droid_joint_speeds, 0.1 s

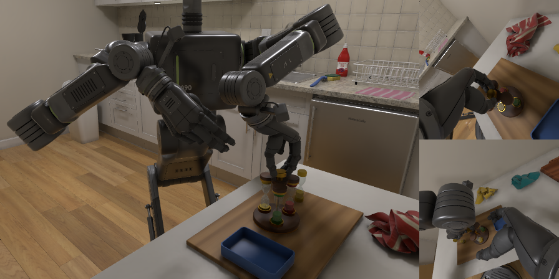R joints 61 44 -42 118 -105 73 -95, 450 -60 254, -19 78 -60, 96 1 -29, 84, tips 15 -3 125, 24 96 125, 6 97 125, -10 40 66, -21 39 59. L joints 111 5 -118 80 106 -104 166, 469 84 148, -1 0 -100, 17 -99 0, 20, tips 15 -29 124, 24 -64 125, 6 -63 125, -10 -43 56, -22 -42 51. Torso joints 276. Base. Camera 1035 -265 463, -89 28 -35, 30 95 0

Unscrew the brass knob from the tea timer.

[0.00, 0.00, 0.00, 0.00, 0.00, 0.00, 0.00, 0.12, 0.000, 0.000, 0.000, 0.000, 0.000, 0.000, 0.000, 0.000, 0.000, 0.000, 0.000, 0.000, 0.000, 0.000, 0.000, 0.14, 0.13, -0.01, 0.57, -0.56, 0.27, -0.77, 0.78, 0.000, 0.000, 0.000, 0.012, -0.012, 0.001, 0.000, 0.000, 0.000, 0.000, 0.000, 0.000, 0.000, 0.000, 0.000, 0.000, 0.000, 0.000, 0.00]
